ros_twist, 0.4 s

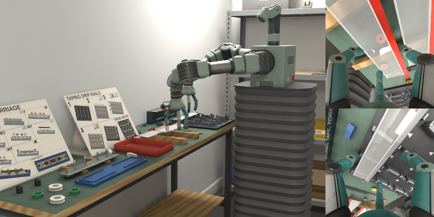R 586 -146 73, 1 4 -100, -100 -4 -2, 105, tips 0 -61 147, 53 30 147, -52 30 147. L 454 264 53, -3 -5 -100, 100 8 -3, 85, tips 0 56 147, 41 -25 146, -41 -24 146. Base. Camera -528 2274 505, 46 -87 -16, -88 -47 0

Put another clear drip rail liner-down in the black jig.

right_twist: {linear: {x: -0.047, y: -0.022, z: 0.090}, angular: {x: 0.80, y: -0.66, z: 0.61}}
right_gripper: {position: 0.106}
right_thumb: {thumb_x: 0.000, thumb_y: 0.000, thumb_z: 0.000}
right_index: {index_x: 0.000, index_y: 0.000, index_z: 0.000}
right_middle: {middle_x: 0.000, middle_y: 0.000, middle_z: 0.000}
left_twist: {linear: {x: 0.022, y: -0.146, z: 0.126}, angular: {x: -0.53, y: 0.43, z: 0.60}}
left_gripper: {position: 0.070}
left_thumb: {thumb_x: 0.000, thumb_y: -0.003, thumb_z: 0.000}
left_index: {index_x: -0.001, index_y: 0.002, index_z: 0.002}
left_middle: {middle_x: 0.003, middle_y: 0.001, middle_z: 0.001}
cmd_vel: {linear: {x: 0.000, y: 0.000}, angular: {z: 0.000}}
